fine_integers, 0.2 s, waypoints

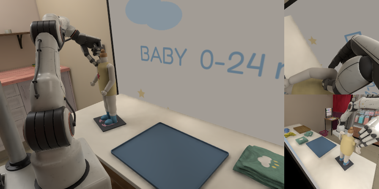R 440 585 380, 19 -45 -87, 93 38 1, 16, tips 22 41 177, 22 92 178, 10 64 90, -15 61 79, -31 59 72. Base. Camera 40 -557 618, 49 79 -37, 84 -55 -6
43996,58515,38001,15017,22317,-3792,1574,2176,4054,17660,2167,9159,17831,961,6357,8958,-1476,6128,7946,-3119,5908,7215,0,0,0

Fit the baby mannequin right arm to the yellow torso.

43418,59884,39711,15019,22313,-3783,4075,2170,2108,17660,2193,11117,17823,861,6114,10083,-1468,5759,8927,-3009,5448,7885,-48,-29,-1
